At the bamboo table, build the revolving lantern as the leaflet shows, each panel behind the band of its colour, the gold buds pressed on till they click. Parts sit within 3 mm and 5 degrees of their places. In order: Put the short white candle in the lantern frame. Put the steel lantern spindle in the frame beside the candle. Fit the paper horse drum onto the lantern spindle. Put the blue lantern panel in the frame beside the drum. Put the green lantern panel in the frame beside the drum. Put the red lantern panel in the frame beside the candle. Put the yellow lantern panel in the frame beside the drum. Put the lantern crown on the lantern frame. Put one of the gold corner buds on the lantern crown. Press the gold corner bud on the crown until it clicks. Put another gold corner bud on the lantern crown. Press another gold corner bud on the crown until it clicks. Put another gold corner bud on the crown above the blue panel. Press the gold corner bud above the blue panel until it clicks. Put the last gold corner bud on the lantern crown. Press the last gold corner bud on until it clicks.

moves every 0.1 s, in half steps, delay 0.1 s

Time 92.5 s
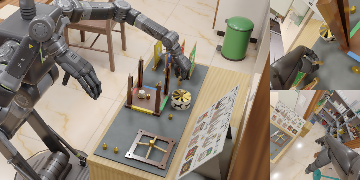C541 R463693477500600500594500465096t515488623i521606624m504606625r487607622l472604602e395704465 L568809643496598518420486558008t515464624i524442626m506442625r490460565l479461559e487739690

L498492500m500502499r500500497
L498478500r500500497l500499498
L498466500m500503499
L498462500r500499498l500499498
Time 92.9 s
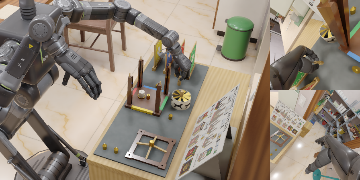C541 R463693477500600500594500465096t515488623i521606624m504606625r487607622l472604602e395704465 L568806643496598518420486558007t515464624i524442626m506441625r490460562l479460556e486738691

L498466500i499504499
L498476500r500499498
Ll500500499
L498496500
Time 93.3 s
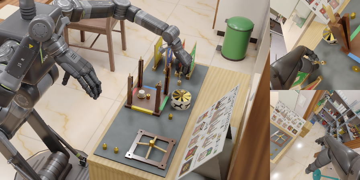C541 R463693477500600500594500465096t515488623i521606624m504606625r487607622l472604602e395704465 L567801643496598518420486558007t515464624i524442626m506442625r490459560l478460554e486736691

hold
hold
hold
L498480500
L498460500
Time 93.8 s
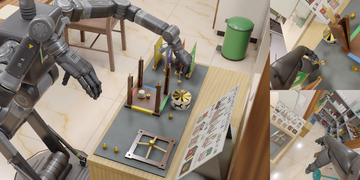C541 R463693477500600500594500465096t515488623i521606624m504606625r487607622l472604602e395704465 L567799643496598518420486558007t515464624i524442626m506442625r490459559l478460554e486736691

L496432499
L491414496500498500500e497466513
L481402488500496498500e501458512
L470402476500494498500
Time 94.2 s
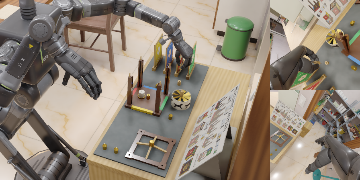C541 R463693477500600500594500465096t515488623i521606624m504606625r487607622l472604602e395704465 L566783642496598518419487557007t515464624i524442626m506442625r490459559l478460554e486730694

L456408464498490500500
L443422455498486500500t500494498i499504498r500499500
L433436447498484498500t500493498m500503498r500499499l501499499
L426450442498482498500
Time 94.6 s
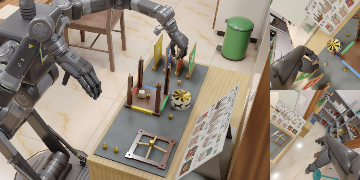C541 R463693477500600500594500465096t515488623i521606624m504606625r487607622l472604602e395704465 L555767633496599516414489549007t515464624i524442625m506442625r490458559l478459553e485724696

L422458439496482499500
L419462437496482499500
L419470435496482499500e513484483
L421486435496482499500
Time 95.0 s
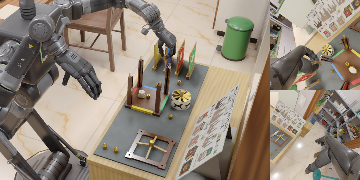C541 R463693477500600500594500465096t515488623i521606624m504606625r487607622l472604602e395704465 L538759620496599513408491538007t514464624i524442625m506442625r490458558l479459553e486722695

L428518442498484500500
L439552452498486500500
L458578468498490500500
L478590484
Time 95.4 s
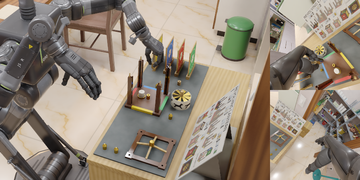C541 R463693477500600500594500465096t515488623i521606624m504606625r487607622l472604602e395704465 L526768609495599511404493528007t514464624i524442625m506442625r490458558l479459553e489725689

L491594498t501495498
L497590503t501496499i500503499m500502499e495532503
L498584502r500500501l500501501
L498578502t501495499
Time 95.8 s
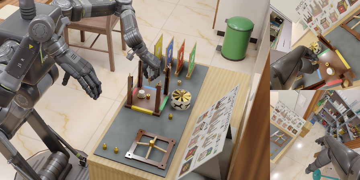C541 R463693477500600500594500465096t515488623i521606624m504606625r487607622l472604602e395704465 L525788609495599510404492528007t515464624i524442625m507442625r490458558l479459553e489733689

L498562500
L498540500
L498520502
L498506502
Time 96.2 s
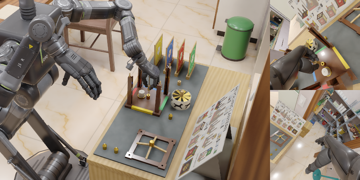C541 R463693477500600500594500465096t515488623i521606624m504606625r487607622l472604602e395704465 L525798608495599510404492528007t515464624i524442625m507441625r490458559l479460554e488737688

hold
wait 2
L498502502500500502500
L498508502501500506500
L498514502
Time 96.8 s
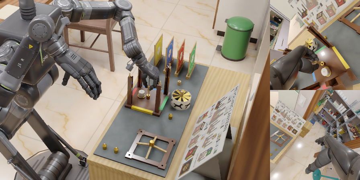C541 R463693477500600500594500465096t515488623i521606624m504606625r487607622l472604602e395704465 L525798609494599511404491528007t515464624i524442625m507441625r490458559l479460554e488738688

L498516500
L498512502
hold
hold
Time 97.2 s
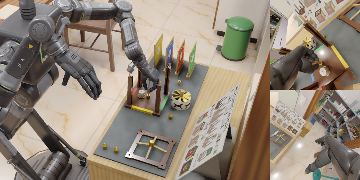C541 R463693477500600500594500465096t515488623i521606624m504606625r487607622l472604602e395704465 L525802609492599511405489528007t515464624i524442625m507441625r490458559l479460554e488739688

hold
L500506500
L500512500
L498516500
L498514500
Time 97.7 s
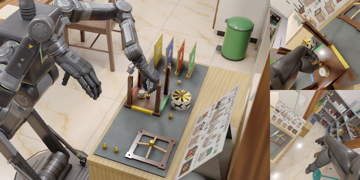C541 R463693477500600500594500465096t515488623i521606624m504606625r487607622l472604602e395704465 L525803609492599511405490528007t515464624i524442625m507441625r490458559l479460554e488740687

L498510502
L498502502
hold
Lt501494498
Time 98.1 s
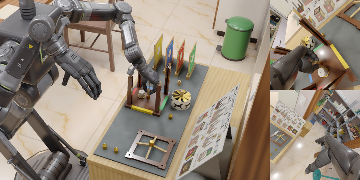C541 R463693477500600500594500465096t515488623i521606624m504606625r487607622l472604602e395704465 L525805609492599511405490528007t515464624i524442625m507441625r490458559l479460554e488741687

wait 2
L498500502t501497500i500501500m500501500
L498502502t500500501i500501500m500501500
L498500502t500501500i500499500m500499500
Lt500502500i500498500m500498500
Lt500502499i500497500m500497500
Lt500503500i500497500m500497500
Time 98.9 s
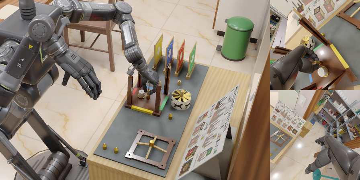C541 R463693477500600500594500465096t515488623i521606624m504606625r487607622l472604602e395704465 L525805609492599511405489528010t515466625i524441625m507440625r490458559l479460554e488741687

Lt500508500i500493500m500493500r500500502l500500502
Lr500501505l500500503
Li499495500l500500503
Lr500502503
